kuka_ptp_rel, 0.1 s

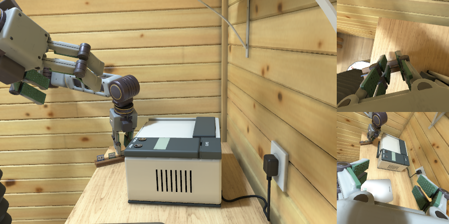R joints 51 45 -31 137 -105 78 0, 452 -37 344, 41 68 -61, 91 -36 22, 112. L joints 40 75 -50 116 66 -104 -27, 435 443 52, -15 30 -94, 89 45 0, 25. Torso joints 355. Camera 625 -514 414, -2 97 -25, 100 1 -4

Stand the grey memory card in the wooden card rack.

R: PTP_REL {A1 -0.01, A2 0.03, A3 0.03, A4 0.06, A5 0.01, A6 0.00, A7 0.02}
L: PTP_REL {A1 0.14, A2 0.12, A3 0.15, A4 0.19, A5 0.21, A6 -0.23, A7 0.04}
L: GRIP(37.8)
